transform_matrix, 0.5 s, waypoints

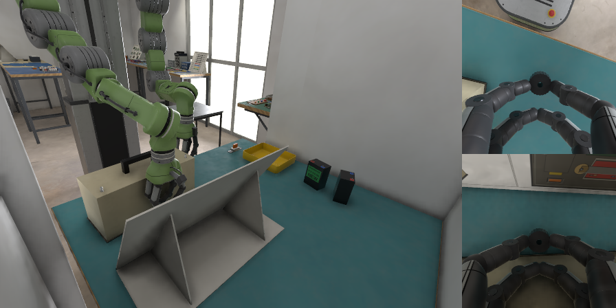R 587 -94 61, -2 -1 -100, 5 -100 1, 20, tips 18 -18 146, 18 19 146, -18 5 142, -18 -5 142. L 384 131 62, 0 0 -100, -30 95 0, 21, tips 18 19 147, 18 -17 147, -18 -7 142, -18 4 141. Base. Camera 1060 -357 494, -59 67 -45, 72 69 7
right matrix: 0.999 0.046 -0.023 0.587 0.046 -0.999 -0.011 -0.094 -0.023 0.010 -1.000 0.061; gripper: 0.020; thumb: 0.018 -0.018 0.146; index: 0.018 0.019 0.146; middle: -0.018 0.005 0.142; ring: -0.018 -0.005 0.142
left matrix: -0.955 -0.298 0.000 0.384 -0.298 0.955 0.000 0.131 0.000 0.000 -1.000 0.062; gripper: 0.021; thumb: 0.018 0.019 0.147; index: 0.018 -0.017 0.147; middle: -0.018 -0.007 0.142; ring: -0.018 0.004 0.141
base: 0.000 0.000 0.000

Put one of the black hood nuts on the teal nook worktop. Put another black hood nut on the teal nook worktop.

right matrix: 0.999 0.046 -0.003 0.588 0.046 -0.999 -0.006 -0.095 -0.003 0.006 -1.000 0.015; gripper: 0.005; thumb: 0.019 0.007 0.134; index: 0.019 -0.018 0.126; middle: -0.018 -0.018 0.128; ring: -0.018 0.018 0.128
left matrix: -0.954 -0.300 0.004 0.384 -0.300 0.954 -0.003 0.130 -0.003 -0.004 -1.000 0.021; gripper: 0.006; thumb: 0.018 -0.001 0.137; index: 0.018 0.012 0.132; middle: -0.018 0.008 0.134; ring: -0.018 -0.010 0.134
